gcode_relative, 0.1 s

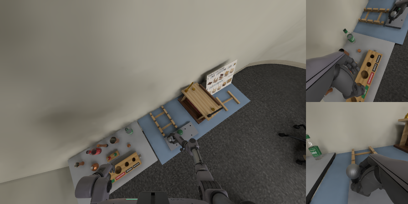R 269 -151 68, -12 67 -74, 98 18 0, 16, tips 15 31 124, 22 62 126, 5 62 125, -11 40 64, -27 38 58. L 40 263 304, -53 -3 -85, -85 -1 53, 42, tips 15 -19 124, 23 -75 126, 5 -75 125, -11 -40 66, -27 -37 59. Base. Head 0 67. Camera 218 0 1074, 39 0 -92, 0 -100 0

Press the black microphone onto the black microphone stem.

T1 G91 G1 X-0.1 Y0.0 Z1.9 A0.0 B0.0 C0.0 S0.6
T1 M100 (thumb) -0.1 1.4 0.7
T1 M100 (index) 0.0 -3.6 -0.5
T1 M100 (middle) 0.0 -1.9 -0.3
T1 M100 (ring) 0.0 0.1 -2.2
T2 G91 G1 X0.0 Y0.0 Z0.0 A0.0 B0.0 C0.0 S41.8
